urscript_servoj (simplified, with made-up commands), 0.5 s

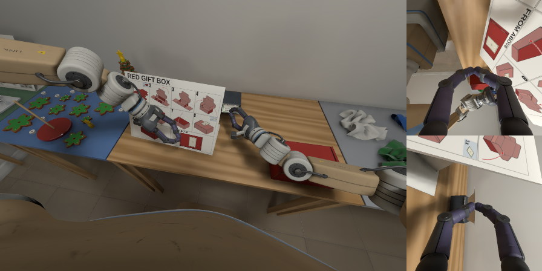R joints 53 31 -95 102 28 -31 63, 517 -34 949, 80 57 -21, 26 0 97, 0, tips 0 -5 145, 0 7 146. L joints 110 49 -122 118 -35 15 -18, 353 159 954, 0 -58 -82, 100 1 0, 0, tips 0 7 146, 0 -7 146. Torso joints 513. Base. Head 10 55. Camera 92 16 1371, 56 10 -82, 17 -99 0
right: servoj([0.9228, 0.5464, -1.6532, 1.7808, 0.4878, -0.5468, 1.0979])
right: rq_move(255)
right: set_thumb([0.000, -0.005, 0.145])
right: set_index([0.000, 0.007, 0.146])
left: servoj([1.9153, 0.8505, -2.1364, 2.0652, -0.6108, 0.2597, -0.3110])
left: rq_move(255)
left: set_thumb([0.000, 0.007, 0.146])
left: set_index([0.000, -0.007, 0.146])
set_torso([0.513])
set_base([0.000, 0.000, 0.0000])
set_head([0.1731, 0.9588])

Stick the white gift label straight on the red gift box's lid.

right: servoj([0.9205, 0.5514, -1.6539, 1.7826, 0.4910, -0.5418, 1.0974])
right: rq_move(254)
right: set_thumb([0.000, 0.006, 0.140])
right: set_index([0.000, -0.011, 0.137])
left: servoj([1.9158, 0.8454, -2.1343, 2.0680, -0.6114, 0.2555, -0.3043])
left: set_thumb([0.000, 0.004, 0.145])
left: set_index([0.000, -0.004, 0.145])
set_base([-0.012, -0.077, -0.0018])
